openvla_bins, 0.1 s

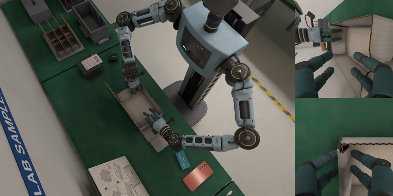R -89 -59 1178, -2 40 91, 60 74 -31, 19, tips 19 -15 127, 19 21 130, -19 21 130, -19 -15 128. L 9 95 1049, -56 -52 65, 21 67 72, 39, tips 18 26 131, 19 -29 131, -19 -28 131, -19 22 130. Base. Camera 1102, 2 -40 -91

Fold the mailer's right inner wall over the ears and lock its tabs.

128 128 127 128 128 128 86 128 124 129 128 130 129 128 130 128 128 125 129 128 128 128 128 128 128 121 128 128 128 128 128 128 128 128 128 128 129 128 128 128 128
